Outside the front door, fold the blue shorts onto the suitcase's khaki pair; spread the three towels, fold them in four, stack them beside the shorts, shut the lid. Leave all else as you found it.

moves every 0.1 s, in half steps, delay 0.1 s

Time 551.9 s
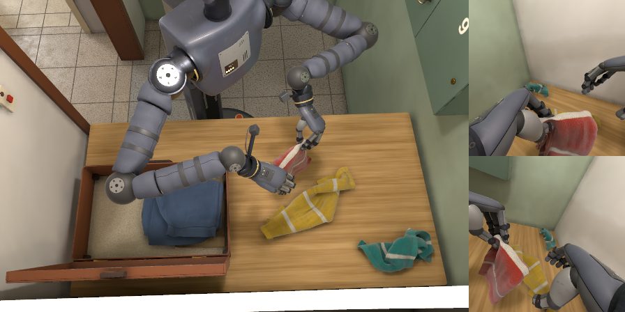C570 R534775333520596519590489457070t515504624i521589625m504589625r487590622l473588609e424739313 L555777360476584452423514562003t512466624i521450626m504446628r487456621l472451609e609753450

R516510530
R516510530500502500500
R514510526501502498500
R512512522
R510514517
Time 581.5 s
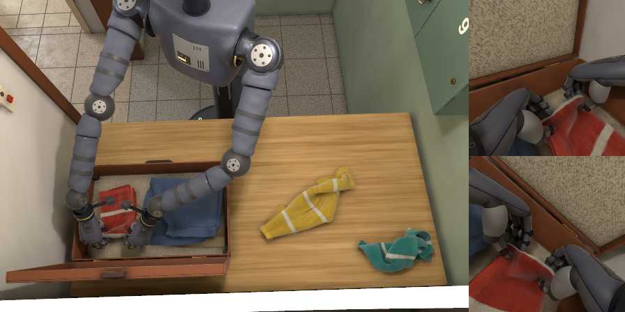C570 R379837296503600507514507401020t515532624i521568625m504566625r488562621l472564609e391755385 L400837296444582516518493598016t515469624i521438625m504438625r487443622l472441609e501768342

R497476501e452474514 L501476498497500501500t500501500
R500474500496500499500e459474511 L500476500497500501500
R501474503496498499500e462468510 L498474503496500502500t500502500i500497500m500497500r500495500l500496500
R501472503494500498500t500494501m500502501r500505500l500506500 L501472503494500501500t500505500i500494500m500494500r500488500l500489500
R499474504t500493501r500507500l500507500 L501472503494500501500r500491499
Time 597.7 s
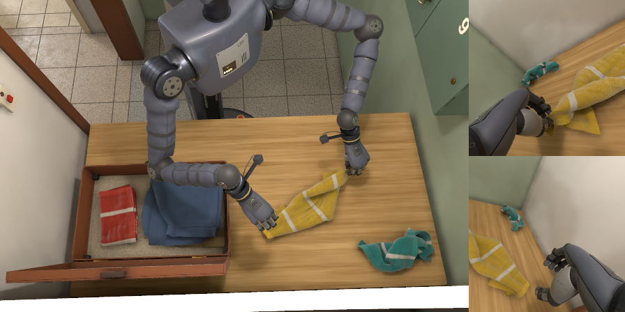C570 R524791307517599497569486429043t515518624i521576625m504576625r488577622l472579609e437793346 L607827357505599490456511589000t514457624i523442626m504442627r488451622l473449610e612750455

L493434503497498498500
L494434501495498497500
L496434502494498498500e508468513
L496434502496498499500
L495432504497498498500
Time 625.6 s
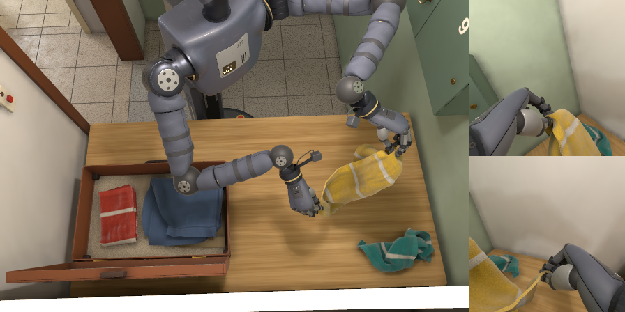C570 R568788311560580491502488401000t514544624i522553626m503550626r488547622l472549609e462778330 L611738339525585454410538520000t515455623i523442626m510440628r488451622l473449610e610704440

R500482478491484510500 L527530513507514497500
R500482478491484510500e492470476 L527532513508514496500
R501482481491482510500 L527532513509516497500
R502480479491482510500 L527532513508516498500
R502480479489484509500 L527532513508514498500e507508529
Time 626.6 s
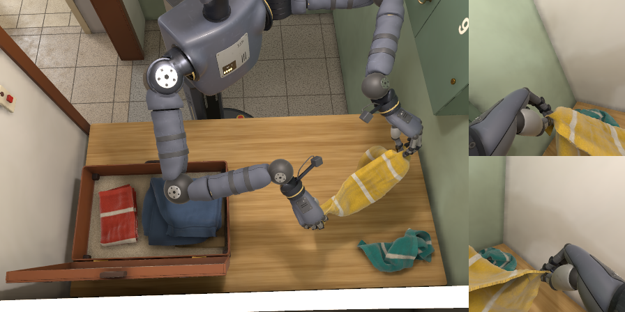C570 R568779300546589492537474411000t514544624i522553626m503551626r488547622l472549609e458764319 L626755347517591462422536550000t515455624i523442626m510440628r488451622l473449610e615712457

R502480479491484510500 L527532513507516497500
R501482481489482509500 L527532513508516498500
R501482481491482510500 L527532513508516498500
R501480481491484510500 L526532515507514497500
R501482481491484510500 L526530515507514497500
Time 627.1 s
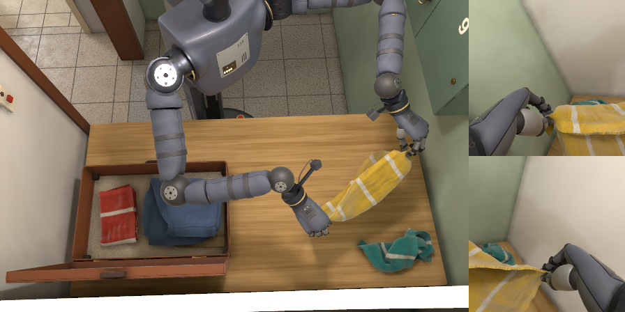C570 R567774295538592491553470420000t514544624i522553626m503551626r488547622l472549609e457758316 L633764351514593466430533564000t516456624i523442626m510440628r488451622l473449610e616715462

R500486486493486507500 L522524510507512497500
R501488488494490506500 L516518508506508499500e499494504
R499494494 L507510504503504499500
hold
hold
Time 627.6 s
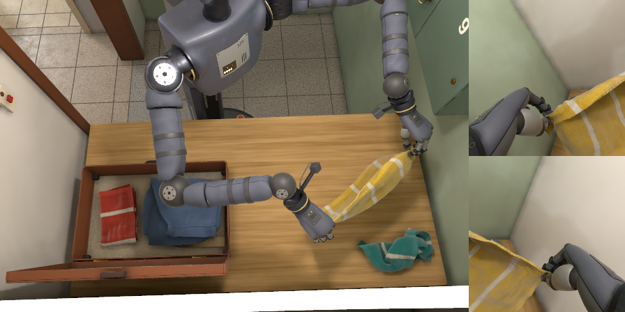C570 R568771291533594488563469428000t514544624i522553626m503551626r488547622l472549609e458753314 L638771353512595470437531571000t516456624i523442626m510440628r488451622l473449610e616715465

hold
hold
R502508497498500499500 L502508497
R506518492 L507518493498502499500
R509532487497500498500 L512532489495502497500
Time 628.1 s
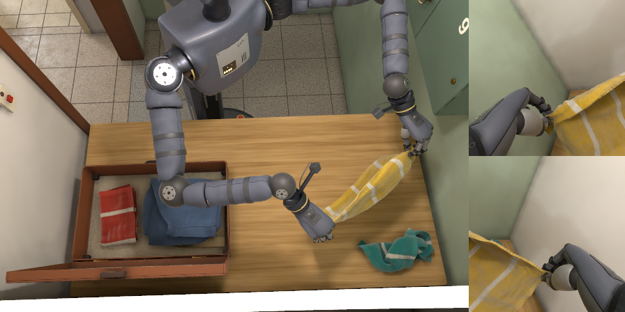C570 R568771291533594488562469428000t514544624i522553626m503551626r488547622l472549609e457754315 L638771353513595470437531571000t516456624i523442626m510440628r488451622l473449610e616716464

R511540483495500497500 L515540488494500494500
R510542485494500494500 L515542488496500495500
R506540487494500494500 L511540491495500497500
R499538494495500497500e491516506 L503536499495500497500
R493532503497500498500e488512504 L497532508496500495500
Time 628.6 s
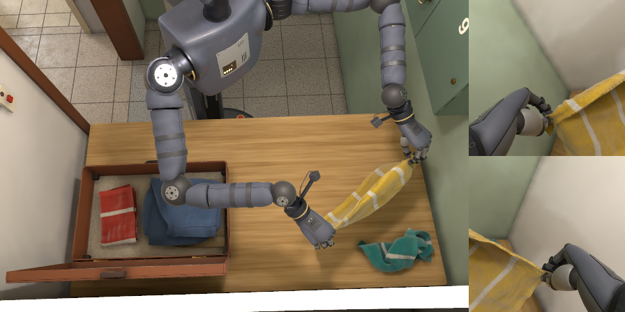C570 R570781287536592484561464430000t514544624i522553626m503550626r488547622l472549609e458759317 L642781350516593466439536570000t516456624i523442626m510440628r488451622l473449610e616723461

R488526511498500496500 L493528514
R484526516497500498500 L488528518497500498500
R482528517497500498500 L485528519
R480528518 L484528520498500499500e499518516
R478530522 L482530524e499514516
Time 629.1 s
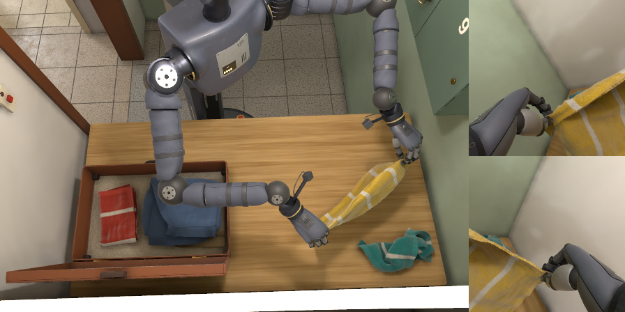C570 R568789290538590482560460431000t514544624i522553626m503550626r488547622l472549609e453764319 L640789353518591463440540569000t516455624i523442626m510440628r488451622l473449610e616730464

R476530525 L479530527e499512516
R475532526503500502500 L476532532503500502500
R474532528 L474532531
R473534530502500504500 L475534534503500502500
R471534529502500504500 L475534534503500502500
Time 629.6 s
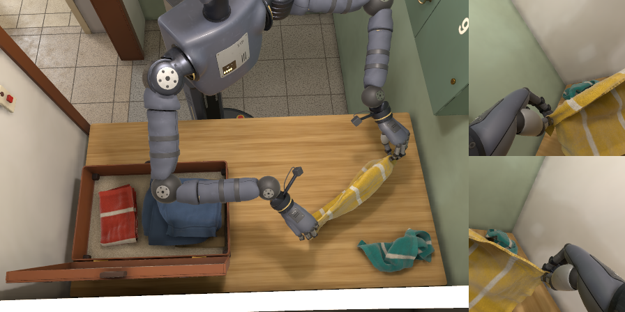C570 R562798296538591483561461430000t514544624i522553626m503550626r488547622l472549609e447769321 L633798360517592464440539570000t516455624i523442626m510440628r488451622l473449610e616734469

R471532529505500503500 L473534533505500503500
R470534530 L473534533
R472534531503500502500 L474534531503500502500
R473534530505500503500e477506506 L473534533504500505500
R473532530504500505500 L475534534504500505500
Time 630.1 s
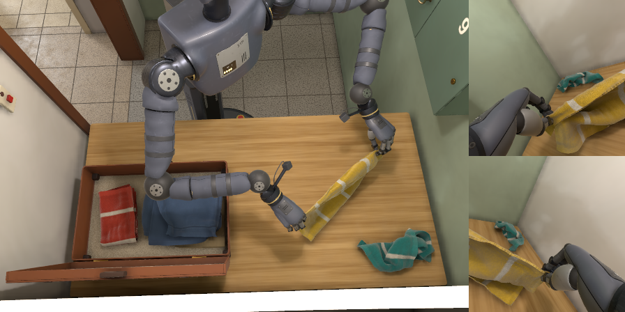C570 R554807305536592485561465429000t514544624i522553626m503550626r488547622l472549609e440773325 L626807368515593467439535571000t516455624i523442626m510440628r488451622l473449610e615738475

R471532529504500505500 L475534534505500503500e497506515
R473532530505498503500 L473534533505500503500e498504511
R472534531505498503500 L473532533505500503500
R470534530504500505500 L473532533505500503500
R473532530504500505500 L473532533505500503500
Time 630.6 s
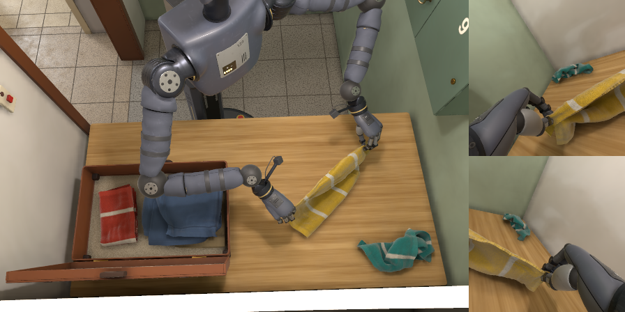C570 R547816313533594489563470428000t514544624i522553626m503551626r488547622l472549609e434775327 L619816377512595470437531572000t516456624i523442626m510440628r488451622l473449610e614740479

R473532530505500503500 L475534534507500504500
R473532530505500503500 L473534533506500506500
R472530531505500503500 L473530533504500505500
R470528530506500506500 L473528533505500503500
R470526530506500506500e484498506 L473528533508500506500
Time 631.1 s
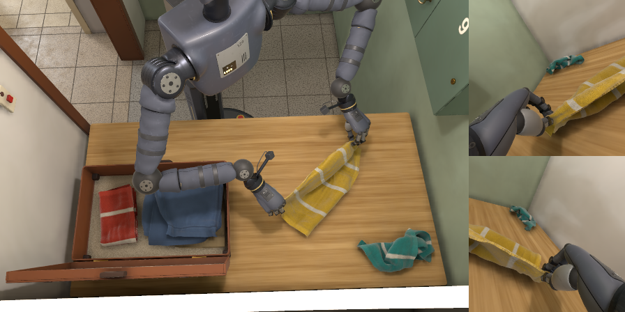C570 R539825322529595493564475427000t514545624i522553627m503551626r488547622l472549609e429778331 L611824385508596474436525573000t516456624i523442626m510440628r488451622l473449610e613744482

R473524530506500506500 L473526533508500506500
R473526530507500507500 L473524533508500506500
R473524530508500506500 L473524533507500507500e498500506
R473522530508500506500 L475524534507500507500
R473522530507500507500 L477522530508500506500
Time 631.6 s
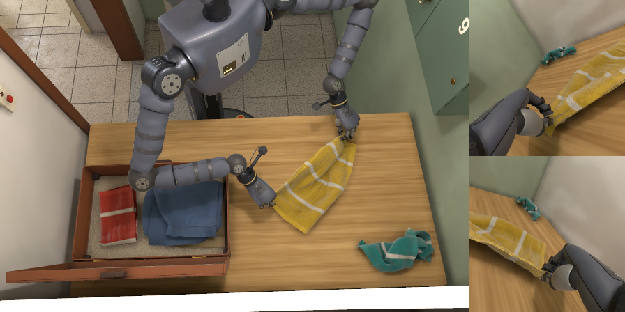C570 R531832331524597499565483426000t514545624i522553627m503551626r488547622l472549609e425779333 L603832394503598480435517574000t516456624i523442626m510440627r488451622l473449610e612745485

R479522524507500507500 L479522527508500506500
R483522518506500509500 L485522519507500507500
R493522507507500512500 L493524510509500508500
R500522500507500514500 L501524503510500509500
R505522496507500514500 L505522496510500509500
